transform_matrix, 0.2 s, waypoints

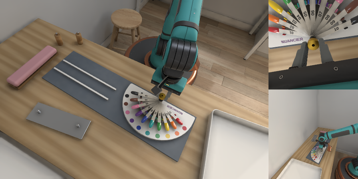R 588 -14 87, 0 0 -100, -27 -96 0, 26. Camera 959 -97 653, -55 -5 -84, -20 98 7
matrix: 0.963 -0.269 -0.004 0.588 -0.269 -0.963 -0.002 -0.014 -0.004 0.003 -1.000 0.087; gripper: 0.026

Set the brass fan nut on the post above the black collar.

matrix: 0.963 -0.269 -0.004 0.588 -0.269 -0.963 -0.002 -0.014 -0.004 0.003 -1.000 0.083; gripper: 0.018
